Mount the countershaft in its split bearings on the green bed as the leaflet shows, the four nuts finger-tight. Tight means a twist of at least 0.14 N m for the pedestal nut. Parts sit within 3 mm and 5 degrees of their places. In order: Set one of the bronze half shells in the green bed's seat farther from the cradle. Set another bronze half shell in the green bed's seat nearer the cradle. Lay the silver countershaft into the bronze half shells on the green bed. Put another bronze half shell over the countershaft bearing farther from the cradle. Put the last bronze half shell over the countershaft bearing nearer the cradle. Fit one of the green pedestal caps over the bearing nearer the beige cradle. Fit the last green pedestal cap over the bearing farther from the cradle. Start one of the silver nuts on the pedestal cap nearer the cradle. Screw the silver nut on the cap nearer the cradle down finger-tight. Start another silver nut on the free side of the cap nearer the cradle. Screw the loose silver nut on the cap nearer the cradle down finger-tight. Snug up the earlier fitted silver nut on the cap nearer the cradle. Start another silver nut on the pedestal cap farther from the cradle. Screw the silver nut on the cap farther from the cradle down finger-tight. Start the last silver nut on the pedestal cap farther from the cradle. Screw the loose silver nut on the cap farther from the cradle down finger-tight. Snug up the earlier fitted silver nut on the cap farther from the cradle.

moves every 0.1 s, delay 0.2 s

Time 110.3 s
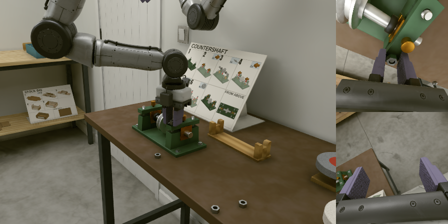C521 R472504611427564478472501596094e536520561 L508593461500600500589500454024e428529450

L500500500501442501500
L501500500500442500500
L500500500500442500500
L500500500501442500500
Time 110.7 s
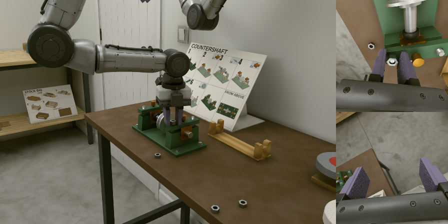C521 R472504611427564478472501596094e536520561 L507593461500600500594500535024e433531431

L500500499501442500500
L500500499500442500500
L500500500500441500500
L501500501500441500500
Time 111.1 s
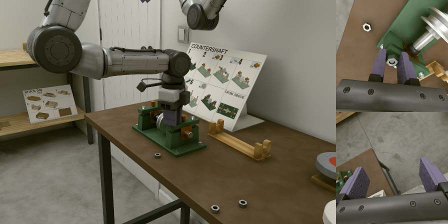C521 R472504611427564478472501596094e536520561 L507593461500600500537500593024e441531415

L500500500500442500500
L500500500500442501500
L500500500500442501500
L501500500500442500500
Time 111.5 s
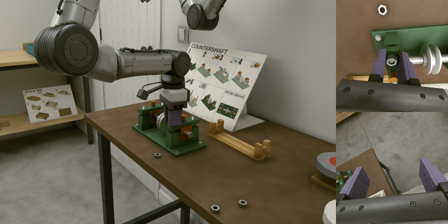C521 R472504611427564478472501596094e536520561 L507593461501600500456501590024e453530402

L500500500501442500500
L500500500500442501500
L501500500500442500500e545489482
L501500500500441500500
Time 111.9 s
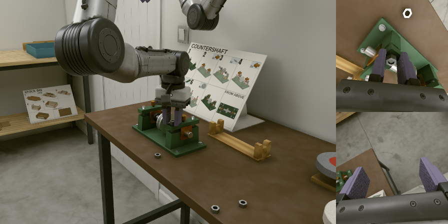C521 R472504611427564478472501596094e536520561 L507593461501600500404501527024e469527392

L500500500500441501500
L500500500500442501500
L500500501500442500500e554482497
L500499500500442500500
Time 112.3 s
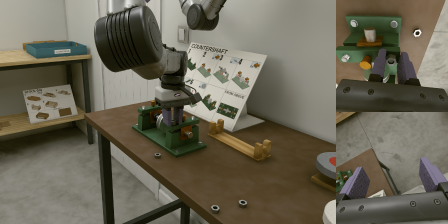C521 R472504611427564478472501596094e536520561 L507593461500600500416500446024e489521386

L500499500500442501500
L501500500500442501500e558478513
L500500500500446501500
L500500500500465500500
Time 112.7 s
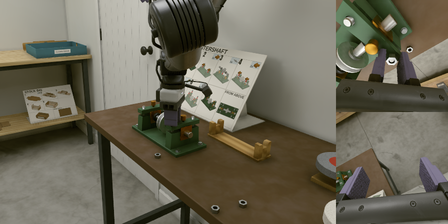C521 R472504611427564478472501596094e536520561 L507593461501600500483500401024e513513387

hold
hold
L499500501500500501476
L500500501
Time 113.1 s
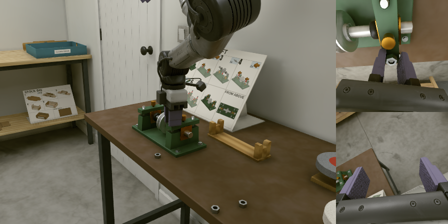C521 R472504611427564478472501596094e536520561 L507593461501600500535500406024e527507392

hold
hold
hold
hold
